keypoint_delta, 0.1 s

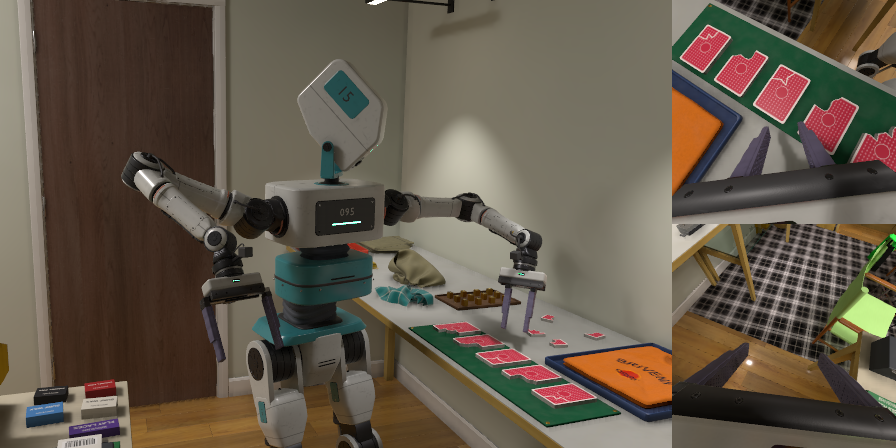R -175 499 1283, 33 82 -47, -82 1 -57, 128. L 534 587 1733, -19 92 -34, -87 0 50, 52. Base. Camera 664, 0 17 99, 100 -2 0

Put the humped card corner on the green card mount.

R500500500 L528498537510505513500505514 B500500500
